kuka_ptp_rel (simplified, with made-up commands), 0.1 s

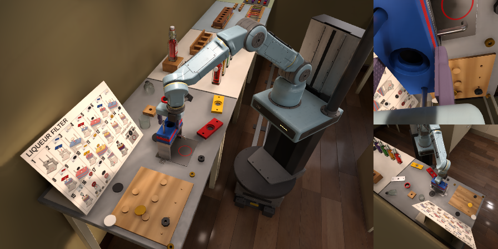R joints 1 49 1 70 -22 72 -59, 694 -7 993, 0 -1 -100, -64 77 0, 64. Torso joints 560. Base. Camera 1024 636 1689, -37 -62 -69, -87 50 1

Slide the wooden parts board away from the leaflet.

PTP_REL {A1 0.05, A2 -0.41, A3 -0.03, A4 -0.61, A5 -0.37, A6 1.26, A7 -0.54}
